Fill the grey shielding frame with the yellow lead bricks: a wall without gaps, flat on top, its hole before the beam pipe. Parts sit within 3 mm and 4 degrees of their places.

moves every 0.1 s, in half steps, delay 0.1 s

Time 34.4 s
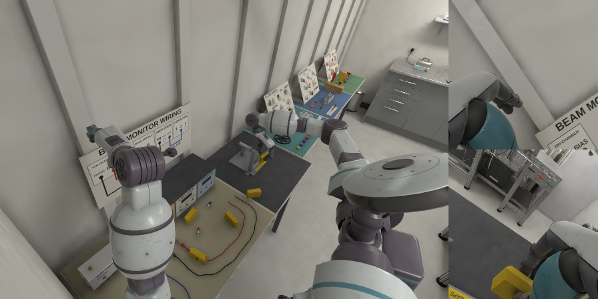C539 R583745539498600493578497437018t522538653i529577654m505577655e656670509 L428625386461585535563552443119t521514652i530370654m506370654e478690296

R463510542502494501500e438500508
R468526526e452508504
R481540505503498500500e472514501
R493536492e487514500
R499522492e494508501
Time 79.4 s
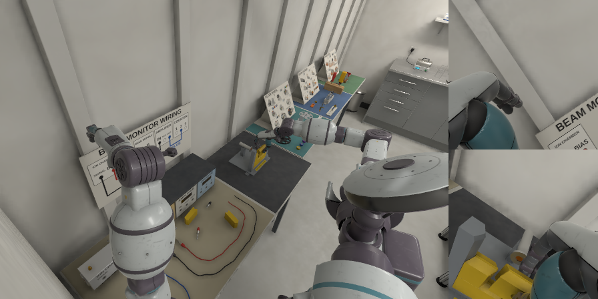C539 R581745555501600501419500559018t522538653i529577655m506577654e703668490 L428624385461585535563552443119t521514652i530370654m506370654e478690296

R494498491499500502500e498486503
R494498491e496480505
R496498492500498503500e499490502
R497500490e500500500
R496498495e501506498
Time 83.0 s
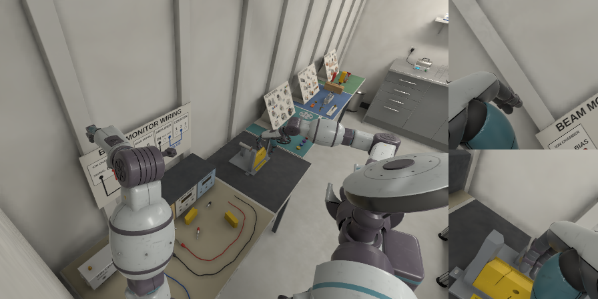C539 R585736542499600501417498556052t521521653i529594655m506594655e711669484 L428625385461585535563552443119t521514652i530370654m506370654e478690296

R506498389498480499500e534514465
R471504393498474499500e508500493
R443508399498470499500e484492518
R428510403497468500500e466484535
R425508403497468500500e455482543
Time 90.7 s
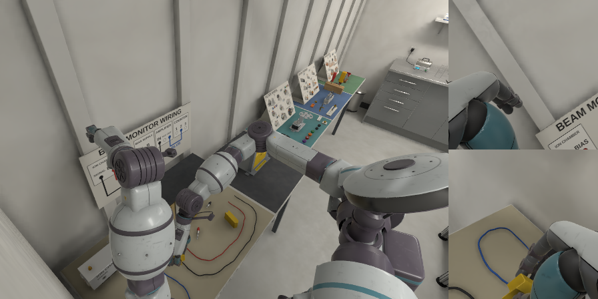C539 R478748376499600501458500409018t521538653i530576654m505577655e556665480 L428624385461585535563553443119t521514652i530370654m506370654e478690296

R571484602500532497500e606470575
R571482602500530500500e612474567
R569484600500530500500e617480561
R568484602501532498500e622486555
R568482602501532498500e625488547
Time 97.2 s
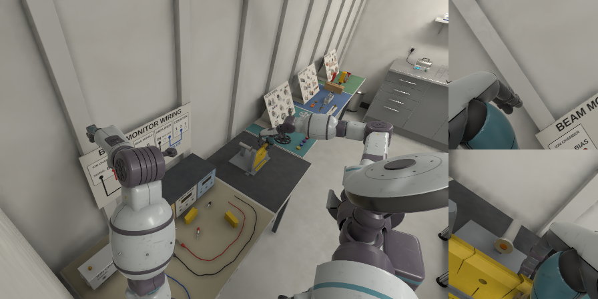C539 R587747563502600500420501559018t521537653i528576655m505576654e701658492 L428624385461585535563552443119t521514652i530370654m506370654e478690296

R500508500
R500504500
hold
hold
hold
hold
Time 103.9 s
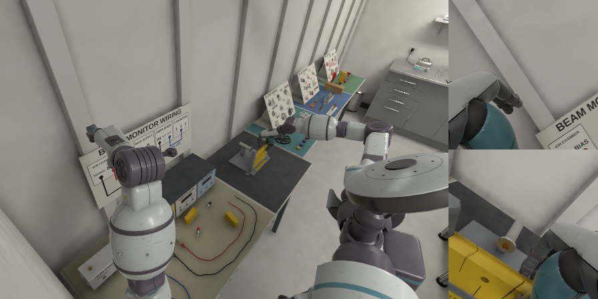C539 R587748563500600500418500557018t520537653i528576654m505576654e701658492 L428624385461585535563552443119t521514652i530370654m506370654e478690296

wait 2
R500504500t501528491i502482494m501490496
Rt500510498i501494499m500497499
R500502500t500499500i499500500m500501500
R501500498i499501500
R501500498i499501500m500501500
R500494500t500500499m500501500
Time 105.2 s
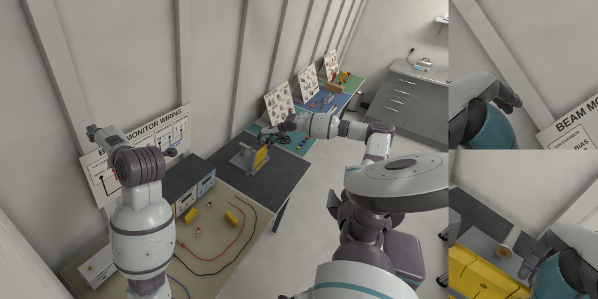C539 R586741561500600500418500557034t520530653i528584654m505584655e703658491 L428624385461585535563552443119t521514652i530370654m506370654e478690296

R512482411498492499500t501495500
R527490402500490500500
R529492399499488502500
R514500395497484500500e542502464
R491506396498478499500e523504480
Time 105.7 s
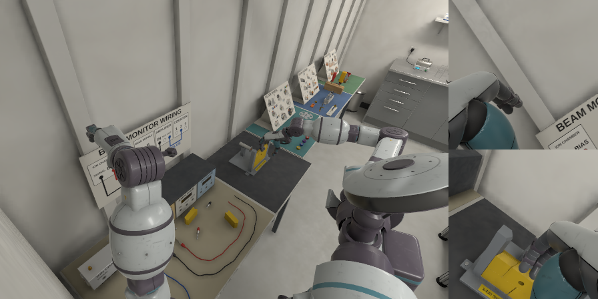C539 R589736537500600500414500552052t521522653i530594654m506594655e715659482 L428624385461585535563553443119t521514652i530370654m506370654e478690296

R467512402498472499500
R450518407498468499500
R442516408497466500500e469498527
R442514408497466500500e464502531
R442512411499468502500e459498534
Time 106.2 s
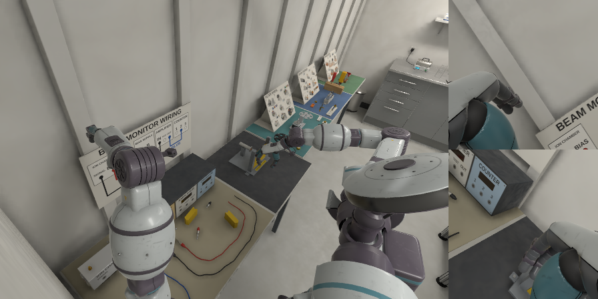C539 R580738510501600500404501528052t521521653i530594654m506594655e715659482 L428624385461585535563552443119t521514652i530370654m506370654e478690296

R443514409499468502500e448494539
R441512410500468500500e443494542
R440516410498466499500e436500544
R440516410497466500500
R441512410499468502500
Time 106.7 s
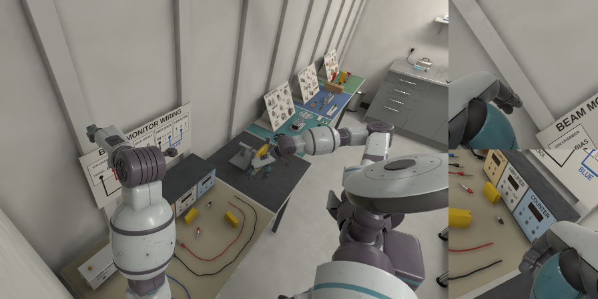C539 R565742485501600501400501497052t521521653i530594654m506594655e700658493 L428624385461585535563552443119t521514652i530370654m506370654e478690296

R443514409500468500500
R443514409498468499500
R443514409497468500500
R442514411499468502500
R442512411499468502500e389498531
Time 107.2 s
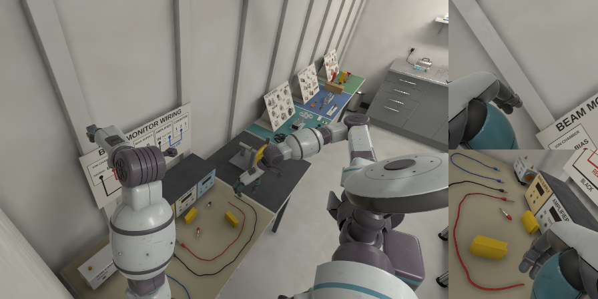C539 R549746460501600500406501467052t521521653i530594654m506594655e676657505 L428624385461585535563552443119t521514652i530370654m506370654e478690296

R444514412499468502500
R448516420499470502500
R459522431500472500500
R474526458500478500500
R489530482499484502500
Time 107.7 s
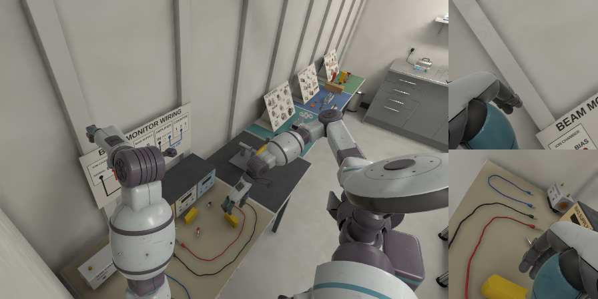C539 R536750439500600500418501443052t521521653i530594654m506594655e646658511 L428624385461585535563552443119t521514652i530370654m506370654e478690296

R499520494
R500506500
hold
hold
R502512501t500502500i500499500m500498500
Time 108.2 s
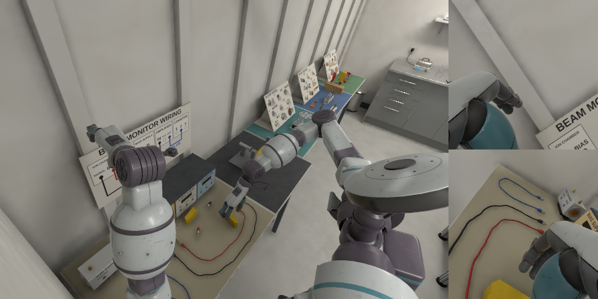C539 R534755435500600500424500435052t521521653i530594654m506594655e641659511 L428624385461585535563552443119t521514652i530370654m506370654e478690296

R502524504t500506500i500496500m500495500
R502536504498502499500t500509500i500492500m500491500e490504500
R502540504t500511500i500490500m500490500
R500536503t500510500i500489500m500489500
R501532498t500509500i500489500m500489500
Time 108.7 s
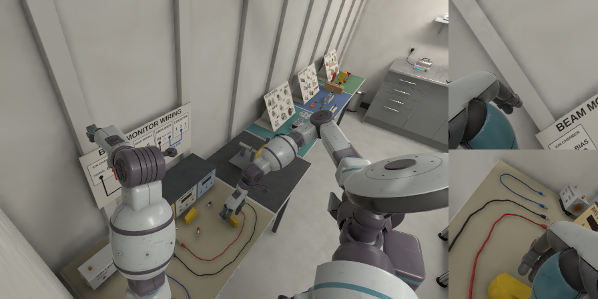C539 R534760436500600500423500436039t522528653i529589654m506588655e639661511 L428624385461585535563552443119t521514652i530370654m506370654e478690296

R500520500t500509500i500489500m500493500
R500510500t500508500i500496500m500500499
R502506501t501509497i500494498m500496498
Rt502523491i500486494m500491496
Rt504533486i500478491m500487495
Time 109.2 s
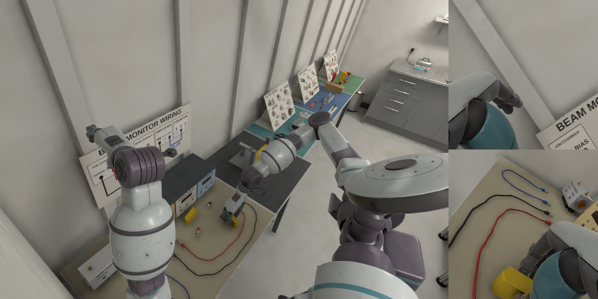C539 R534766436500600500423500436021t521537654i530578655m506579654e638663511 L428624385461585535563552443119t521514652i530370654m506370654e478690296

hold
Rt504533487i499478492m501486495
hold
R500498500
R500486500
R500468500500498500500
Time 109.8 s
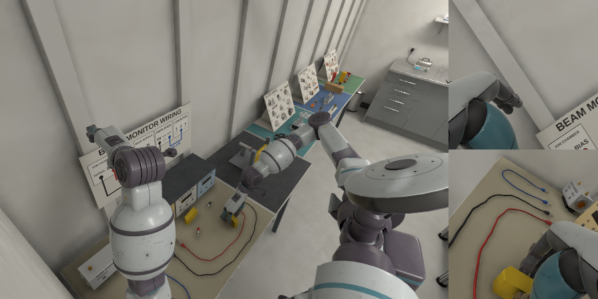C539 R534766436500600500423500436018t521538652i529577654m506578654e638663511 L428624385461585535563552443119t521514652i530370654m506370654e478690296

R499450502500492500500
R502442504500486500500
R512442514500480500500
R522452534501474498500
R535466559501468498500
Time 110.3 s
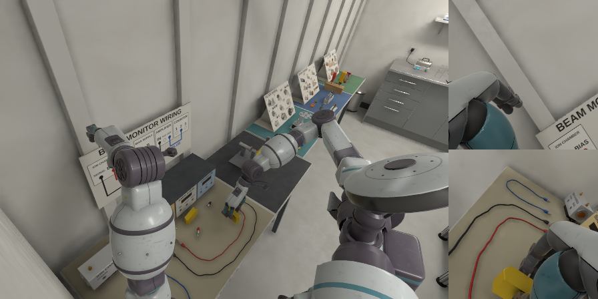C539 R535756438500600500430500429018t522538653i529577654m506577655e642659511 L428624385461585535563552443119t521514652i530370654m506370654e478690296

R546474575500462500500
R552476584498460499500e552492494
R554476588500458497500e539490495
R554474588501458498500e535494494
R554474588501458498500e528498493
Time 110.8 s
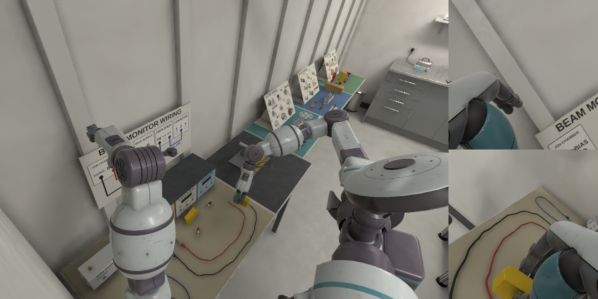C539 R547749458499600499459499409018t522538653i529577654m506577655e656657510 L428624386461585535563552443119t521514652i530370654m506370654e478690296

R554476588501458496500e518496496
R555476590501458496500e510496497
R552476590502458497500e508494499
R552474590502458497500
R554476588502458497500
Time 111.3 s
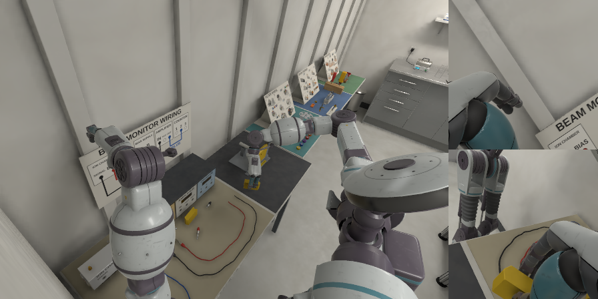C539 R561744482499600499497499400018t522538653i529577654m506577655e663656508 L428624385461585535563552443119t521514652i530370654m506370654e478690296

R554474588502458497500
R554474588502458497500
R554474588502458497500
R552474590502458497500
R550472590504458495500e494492501
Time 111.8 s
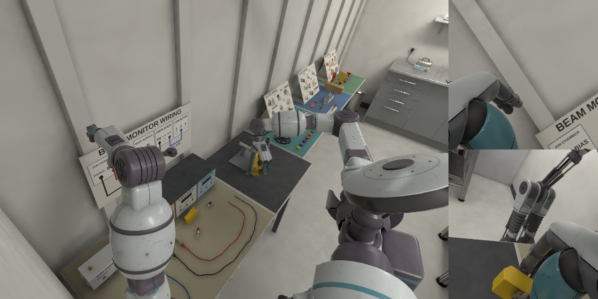C539 R576738506499600498536499407018t522538653i529577654m506577654e665656508 L428624385461585535563552443119t521514652i530370654m506370654e478690296

R547470591504458495500e494490501
R542466590502458497500t502533487i500477491e490490503
R532472587502462497500
R512474584504466495500
R483480575505474496500
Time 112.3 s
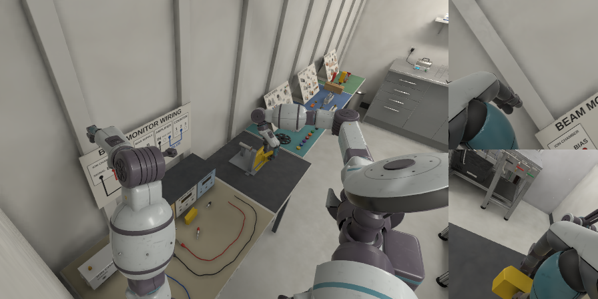C539 R587733528500600498566498425018t522538653i529577654m506577655e664654508 L428625385461585535563552443119t521514652i530370654m506370654e478690296

R460488565504482498500
R450494550504486498500
R452498534504490498500
R466500512
R478500496503498500500
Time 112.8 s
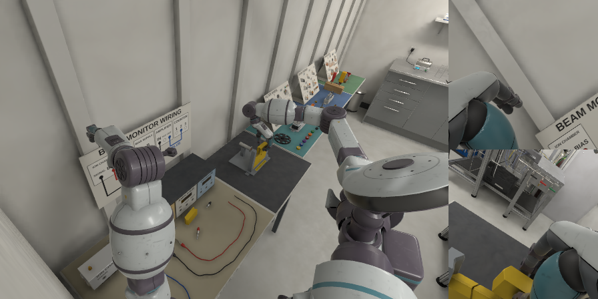C539 R579731546501600498579498439018t522538653i529577654m506577655e648653511 L428624386461585535563552443119t521514652i530370654m506370654e478690296

R492498491
hold
hold
hold
R498494499
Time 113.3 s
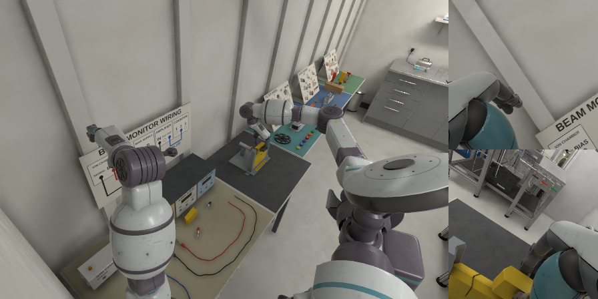C539 R576732546501600499580499440018t522538653i529577654m506577655e645654511 L428624385461585535563552443119t521514652i530370654m506370654e478690296

R497496498
R495496494500498500500
R493496492497496500500e489494502
R493496492e492494501
R493498492e494498501
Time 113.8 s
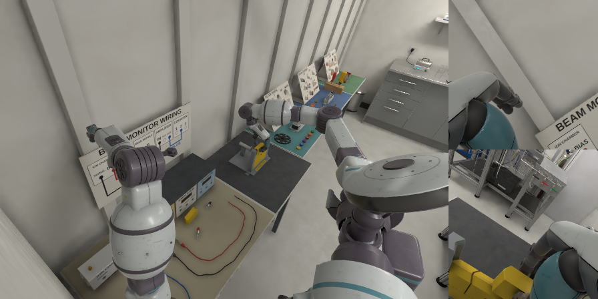C539 R574733545502600499581498442018t522538653i529577654m506577655e644653511 L428624385461585535563552443119t521514652i530370654m506370654e478690296

R495500494500498500500e494500501
R496498495
R498500496
R498504496
R497502498
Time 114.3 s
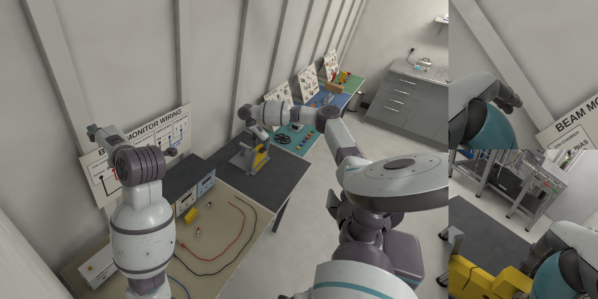C539 R574735544501600498582498443018t522538653i529577654m506577655e643653511 L428624386461585535563552443119t521514652i530370654m506370654e478690296

R497498498
hold
Rt501533487m500488495
hold
R497504498t500525491i500483494m500491496
Rt500509498i500494498m500497499
R498502496t500499500i500501500m501500500
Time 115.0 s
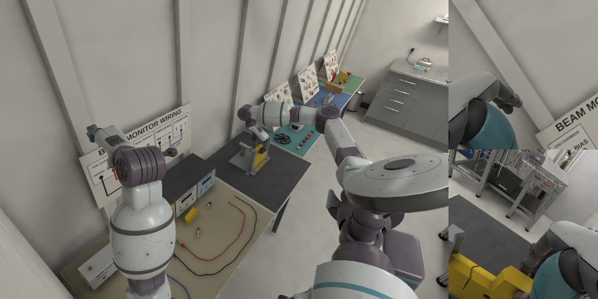C539 R574735544502600498582498443018t522538653i529577654m506577654e643654511 L428624385461585535563552443119t521514652i530370654m506370654e478690296

R497500498m501501500
R497498498i500501500
Rt499500500m500501500
R498494499t500497500i500502500m500502500
R500476500t499493500i500506500m499507500
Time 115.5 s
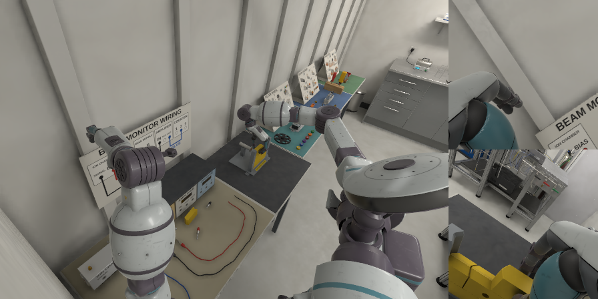C539 R573735544501600498582498443023t522536653i529580655m507580655e643654511 L428624385461585535563552443119t521514652i530370654m506370654e478690296

R501456498t499490500i500511500m499512499
R501444496t499489500i500512499m499512499e508472499
R496444489500498503500t500491500i500509500m500509500e510458497
R478466466502498504500e504472498
R462494441504498505500e497492500
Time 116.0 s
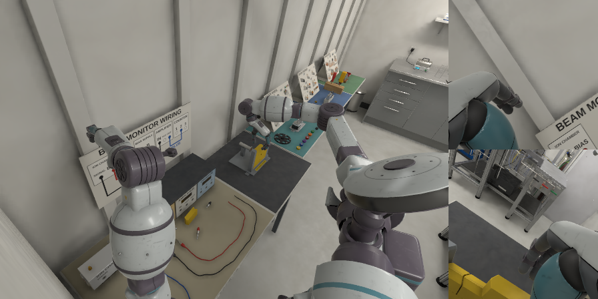C539 R573724543500600499582499443048t521524653i529593654m506593654e645648511 L428624385461585535563552443119t521514652i530370654m506370654e478690296

R450512424504498505500e489500502
R441518415504498505500e479500501
R439520411504498505500e472498501
R439520408502498507500e467498500
R440522407502498507500e462500501
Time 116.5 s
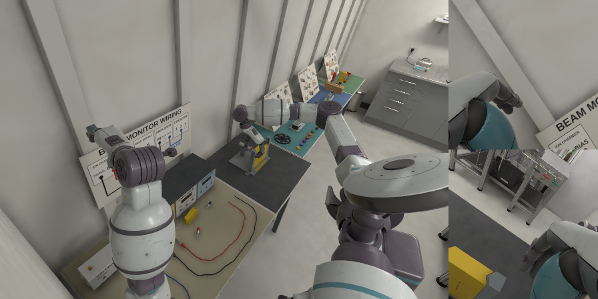C539 R559726523496600503583505445052t521522653i529594655m506595655e641647511 L428624385461585535563552443119t521514652i530370654m506370654e478690296

R439522408502498507500e457500500
R439524411502498507500e453502499
R438522410501498508500e451500498
R439522408501496508500e445500496
R439522408502496507500e439502494
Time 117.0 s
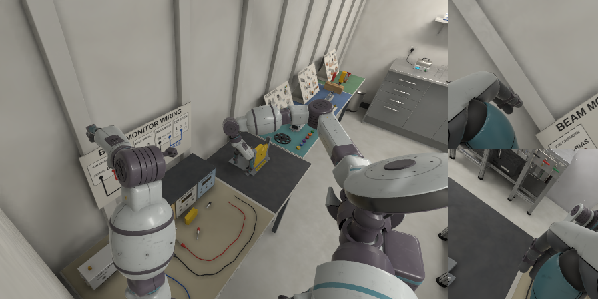C539 R543732498490599507584512447052t521522653i529594655m506595655e628646511 L428624385461585535563552443119t521514652i530370654m506370654e478690296

R439520408502498507500e436502492
R439524408502498507500e432504491
R438524410501498508500e430504487
R438522410501498508500e426506484
R438520410502498507500e425504480
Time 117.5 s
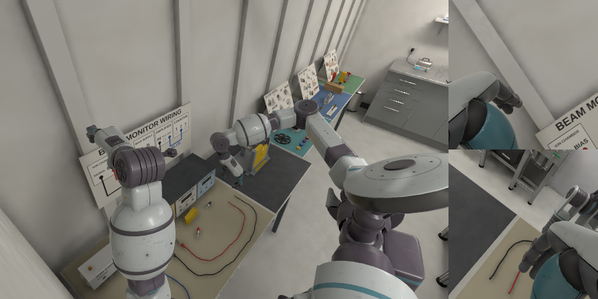C539 R527739473485598510584518449052t521522653i529594655m506595655e610647508 L428625385461585535563552443119t521514652i530370654m506370654e478690296

R442526408502496507500e420510477
R439520408504496508500e421508472
R439520408502498507500e420508467
R439524408501498508500e419512464
R436524412501498508500e420512460
